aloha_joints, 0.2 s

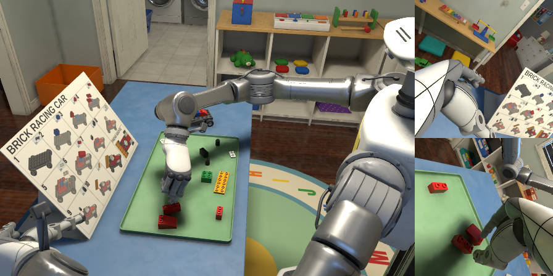R joints 83 11 -67 67 -69 63 96, 512 261 827, 23 28 -93, -77 64 0, 14, tips 15 29 134, 17 71 135, 7 47 80, -11 44 72. L joints 10 61 45 86 -95 85 -126, 537 579 995, 47 -79 -40, -77 -59 26, 104, tips 9 10 133, 25 -112 135, 6 -113 135, -11 -113 131. Torso joints 521. Camera 88 778 1459, 43 -71 -56, -85 -53 2
[0.170, 1.057, 0.785, 1.496, -1.655, 1.477, -2.204, 1.00, 0.009, 0.010, 0.133, 0.025, -0.112, 0.135, 0.006, -0.113, 0.135, -0.011, -0.113, 0.131, 1.456, 0.190, -1.169, 1.170, -1.198, 1.104, 1.680, 0.13, 0.015, 0.029, 0.134, 0.017, 0.071, 0.135, 0.007, 0.047, 0.080, -0.011, 0.044, 0.072, 0.521]

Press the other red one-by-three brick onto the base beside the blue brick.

[0.170, 1.057, 0.785, 1.495, -1.654, 1.477, -2.206, 1.00, 0.009, 0.010, 0.133, 0.025, -0.112, 0.135, 0.006, -0.113, 0.135, -0.011, -0.113, 0.131, 1.454, 0.189, -1.169, 1.170, -1.199, 1.103, 1.676, 0.13, 0.015, 0.029, 0.134, 0.016, 0.071, 0.135, 0.006, 0.047, 0.080, -0.011, 0.043, 0.072, 0.521]
